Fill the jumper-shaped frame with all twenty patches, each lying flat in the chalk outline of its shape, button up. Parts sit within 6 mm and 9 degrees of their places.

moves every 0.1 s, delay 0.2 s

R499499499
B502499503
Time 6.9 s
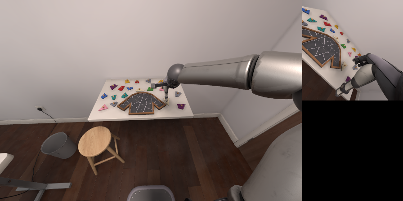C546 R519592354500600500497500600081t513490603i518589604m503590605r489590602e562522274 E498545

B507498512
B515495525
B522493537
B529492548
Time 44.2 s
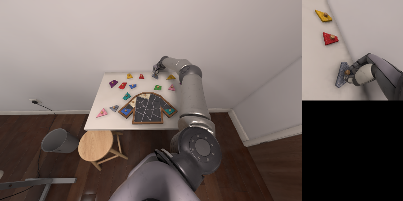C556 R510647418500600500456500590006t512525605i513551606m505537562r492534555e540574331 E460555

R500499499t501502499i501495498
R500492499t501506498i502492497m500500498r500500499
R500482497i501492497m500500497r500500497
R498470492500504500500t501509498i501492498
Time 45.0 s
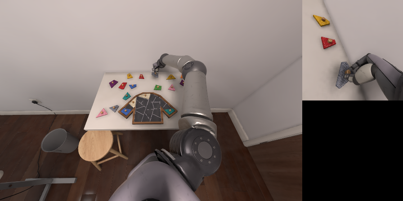C556 R508636414500600500464500593004t512526605i514548606m505537558r492534552e543562329 E460555

R489485454500532500500t501506499
R491490451500535500500
R489493446500540500500
R487496442500544500500t501507498i501492497
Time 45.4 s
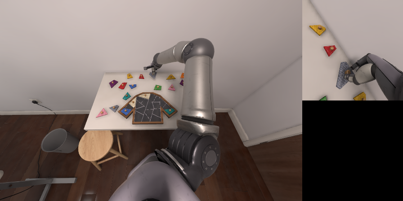C556 R503631399500600500496500600004t512526605i514548606m505537557r492535551e526538323 E460555

R484498437501546500500t501508498m500500499r500500499e429481460
R482500434501547500500
R481500433500547500500i501493498
R480501432499548500500
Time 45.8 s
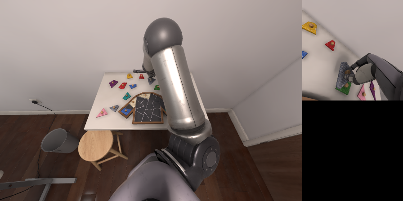C556 R499630382500600500540500592004t512526605i513548606m505537557r492535550e500530309 E460555

R479502431498547500500
R478502430498547500500e480498480
R478505432498546500500e483501485
R479510435498544500500e484505490
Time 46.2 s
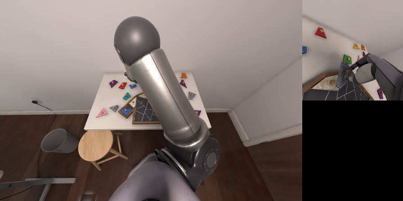C556 R493629361499600502581500558004t512526605i513548606m505537556r492535550e491527300 E460555

R481516443498538500500e484510496
R483522452498532500500e485514501
R487525465498523500500
R492525478498514500500
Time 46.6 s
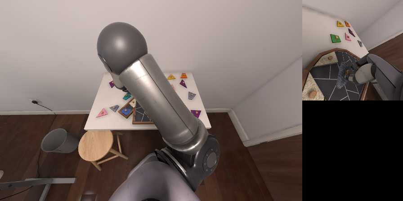C556 R486634339500600501600500509004t512526605i513548606m505537556r492535550e485530297 E460555

R496519488499507500500
hold
hold
hold
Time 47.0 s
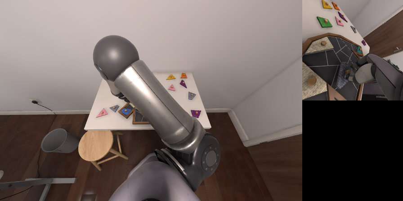C556 R485641334501600500600499496004t512526605i513548606m505537556r492535550e482535299 E460555

hold
R500502499500502501500
R500504499500504501500
R500505500
R500505500500502500500
